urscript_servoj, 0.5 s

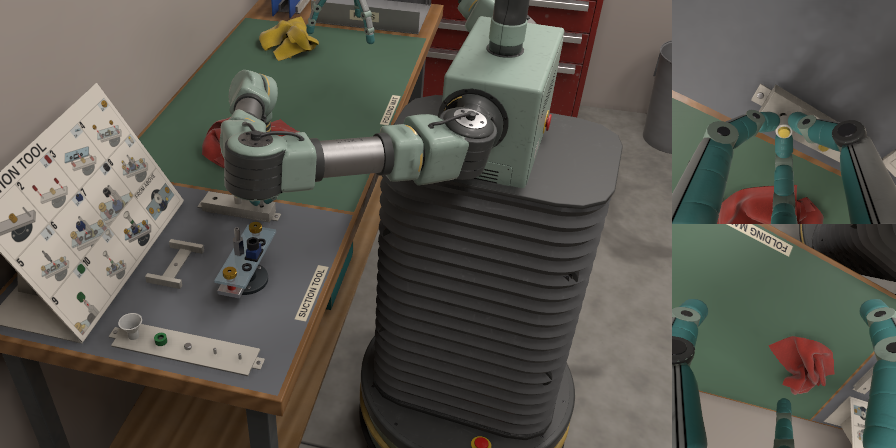R joints 112 41 -77 109 -118 141 110, 410 -192 1058, 0 0 -100, 0 100 0, 142, tips 0 -82 147, 71 41 147, -71 41 147. L joints 100 46 -101 116 -117 101 106, 446 211 849, 0 0 -100, 37 93 0, 10, tips 0 13 146, 11 -7 146, -11 -7 146. Torso joints 249. Base. Camera -156 1327 1784, 28 -73 -63, -93 -36 0
servoj([1.9607, 0.7133, -1.3458, 1.9029, -2.0638, 2.4549, 1.9232]) # right
rq_move(0) # right
set_thumb([0.000, -0.082, 0.147]) # right
set_index([0.071, 0.041, 0.147]) # right
set_middle([-0.071, 0.041, 0.147]) # right
servoj([1.7465, 0.7979, -1.7631, 2.0183, -2.0394, 1.7561, 1.8570]) # left
rq_move(237) # left
set_thumb([0.000, 0.013, 0.146]) # left
set_index([0.011, -0.007, 0.146]) # left
set_middle([-0.011, -0.007, 0.146]) # left
set_torso([0.249])
set_base([0.000, 0.000, 0.0000])

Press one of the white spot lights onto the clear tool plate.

servoj([1.9400, 1.0128, -1.7526, 2.0662, -1.9796, 1.9465, 1.7997]) # left
rq_move(255) # left
set_thumb([0.000, 0.001, 0.140]) # left
set_index([-0.005, 0.003, 0.136]) # left
set_middle([0.004, 0.003, 0.137]) # left
set_base([0.000, 0.000, 0.0003])
